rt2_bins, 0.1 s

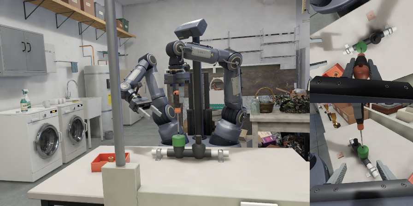R 353 -196 189, 38 76 -53, 90 -45 0, 77. L 421 -67 265, 0 0 -100, 53 85 0, 32. Base. Camera 1521 81 373, -97 -22 -10, -22 97 -5

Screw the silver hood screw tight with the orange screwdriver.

0 128 128 128 128 128 128 77 128 129 128 129 129 85 200 128 128 128
